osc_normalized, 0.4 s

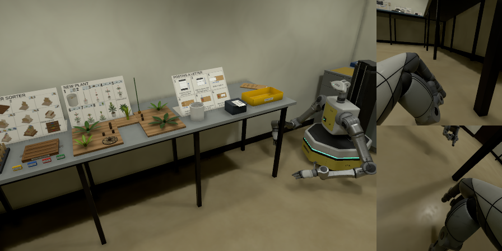R 548 -56 103, 2 3 -100, 10 99 3, 74, tips 9 -10 133, 16 112 134, 7 47 80, -11 43 72. L 531 418 115, 61 -47 -64, -78 -50 -38, 0, tips 23 -48 87, 19 -52 135, 7 -47 80, -11 -43 71. Base. Camera 1297 2114 1530, 6 -88 -47, -100 -4 -5

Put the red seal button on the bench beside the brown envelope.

[-0.001, 0.000, 0.003, 0.000, 0.000, 0.000, -0.41, 0.000, 0.000, 0.000, 0.000, 0.000, 0.000, 0.000, 0.000, 0.000, 0.000, 0.000, 0.000, -0.001, 0.000, 0.004, 0.000, 0.000, 0.000, 1.00, 0.000, 0.000, 0.000, 0.000, 0.000, 0.000, 0.000, 0.000, 0.000, 0.000, 0.000, 0.000, 0.027, 0.006, 0.011]
